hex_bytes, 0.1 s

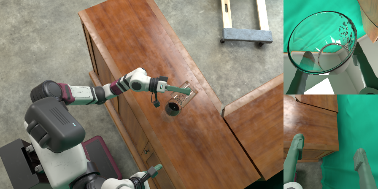R 135 982 17, 77 63 12, 29 -18 -94, 100. L 256 1080 392, 98 -9 -20, 17 91 38, 74. Camera 2329, 6 94 33, 100 -6 0

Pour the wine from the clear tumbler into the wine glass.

8008008008008008000008017F97FF8107F880958D
